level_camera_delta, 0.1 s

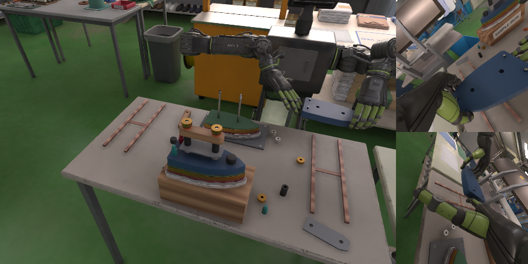R 302 544 806, -7 98 -18, 63 -9 -77, 96, tips 123 21 42, 32 138 102, 5 149 106, -17 145 97, -38 124 84. L 511 497 669, -4 100 1, 42 1 91, 64, tips 16 -8 125, 21 -88 125, 4 -84 125, -13 -81 122, -28 -83 109. Base. Camera 667, 0 64 77, 100 0 0

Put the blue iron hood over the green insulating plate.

R476479506500497500500t500499500i501502498m500500500r500500500 L478478510500497500485t503485500i500513500m500501500r500500500 B500500500
